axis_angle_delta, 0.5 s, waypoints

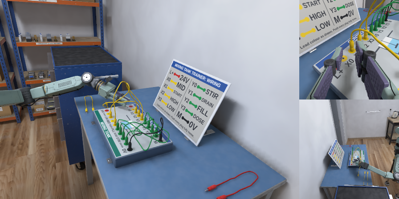R 831 -158 104, 36 -88 -31, -93 -35 -7, 25. Base. Camera 235 -882 560, 67 61 -43, 70 -72 6

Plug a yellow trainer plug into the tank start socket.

position: 0.0 7.0 0.9; rotation: 0.97 -0.08 -0.24 37.5
base: 0.0 0.0 0.0
